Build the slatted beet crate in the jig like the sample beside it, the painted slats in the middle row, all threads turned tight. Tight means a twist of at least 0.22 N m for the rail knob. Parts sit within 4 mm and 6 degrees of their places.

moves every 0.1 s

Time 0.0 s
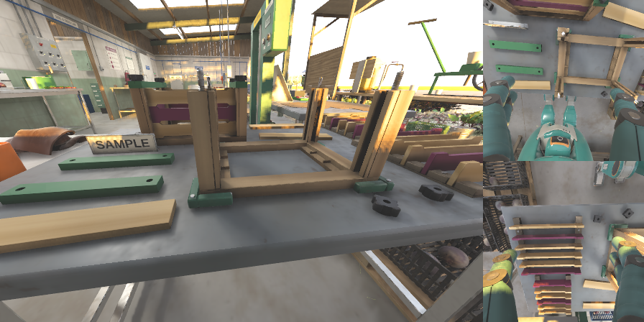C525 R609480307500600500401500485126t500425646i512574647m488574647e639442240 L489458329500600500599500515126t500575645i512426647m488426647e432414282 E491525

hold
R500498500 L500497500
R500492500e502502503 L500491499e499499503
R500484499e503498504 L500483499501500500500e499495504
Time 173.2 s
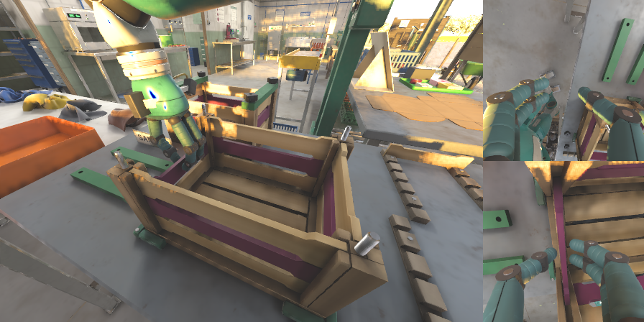C538 R475547312511599496590488457017t500482645i512517646m488516646e538477290 L415510268500600500529500596039t500529645i512473646m488472647e367438213 E495538

R503468501500501500500t500499500i500501500m500502500
R510458502500503500500
R522457504500506500500i500501500
R536468507500510500500
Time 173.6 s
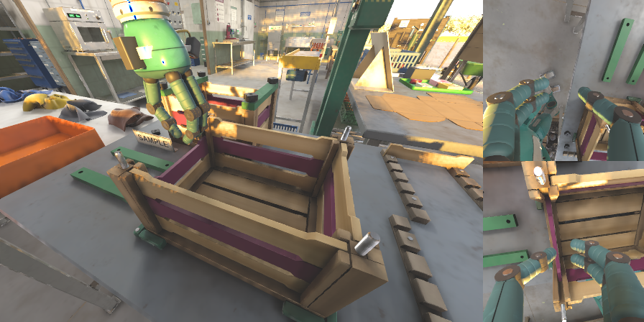C538 R480531313511599496587489453019t500482645i512518646m488517646e544468293 L415510268500600500529500596039t500529645i512473646m488472647e367438212 E495538

R547481509499513500500
R552492510499515500500
R554498510499516500500
R554500510499516500500
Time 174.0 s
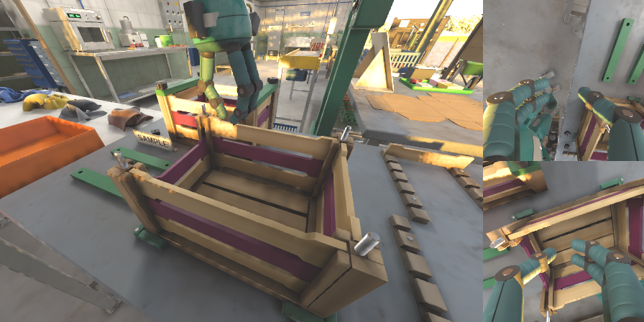C538 R502525317509599494575489435019t500481645i512518646m488518646e566466295 L415510268500600500529500596039t500529645i512473646m488472647e367438212 E495538

R554500510500516499500
R553500510500515499500
R553500511499515500500
R554501511499516500500
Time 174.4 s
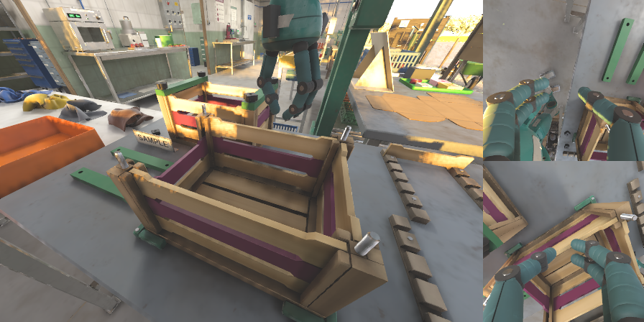C538 R526525321507599491558489419019t500481645i512518646m488518646e587465291 L415510268500600500529500596039t500529645i512473646m488472647e367438212 E495538

R554501510500516500500
R554500510500515500500
R554500510500515500500
R554500510500515500500
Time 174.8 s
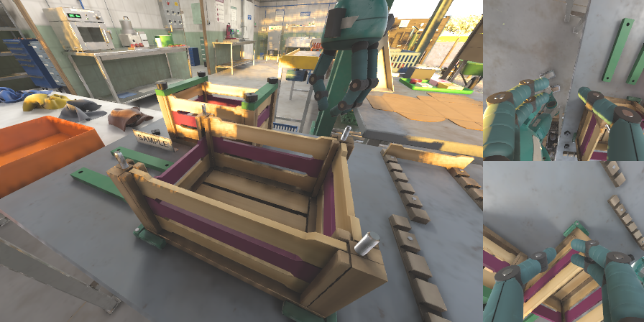C538 R547525324505599490539489409019t500481645i512518646m488518646e604464283 L415510268500600500529500596039t500529645i512473646m488472647e367438212 E495538

R554500510500515500500
R554500510500516500500
R553500510500516500500
R554500510500515500500
